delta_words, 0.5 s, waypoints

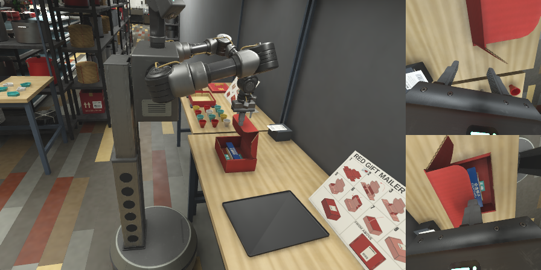R 232 542 1140, 1 100 0, -98 1 -18, 0. L 286 583 1346, -2 100 -9, -98 0 21, 66. Base. Camera 787, 3 48 88, 100 -6 0

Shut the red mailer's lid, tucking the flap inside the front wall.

R right 56 up 59 near 60 tipaway 2 ccw 8 tipleft 1 open 55 L left 1 up 1 tipaway 0 B500500500
